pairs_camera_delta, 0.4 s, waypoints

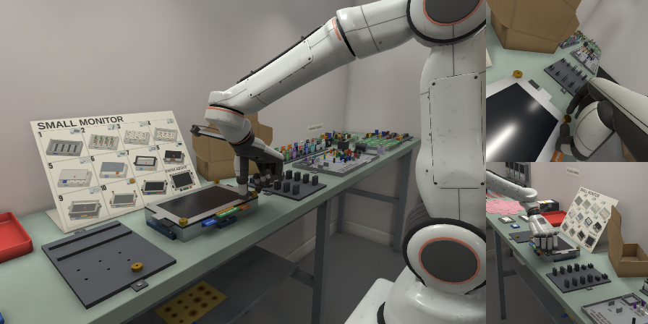R 34 98 820, 5 96 27, 57 -25 78, 13, tips 25 42 154, 25 91 156, 9 62 105, -14 58 93, -30 56 85. Base. Camera 339, -2 -97 -25

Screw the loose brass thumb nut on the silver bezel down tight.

position x=+1 y=+1 z=+0 rotation rx=-0.2 ry=-39.9 rz=-9.5 grip=+1 thumb thumb_x=-1 thumb_y=-1 thumb_z=+1 index index_x=+0 index_y=+0 index_z=+0 middle middle_x=+0 middle_y=+0 middle_z=+0 ring ring_x=+0 ring_y=+0 ring_z=+0 little little_x=+0 little_y=+0 little_z=+0 | base forward=+0 left=+0 turn_left=+0.0
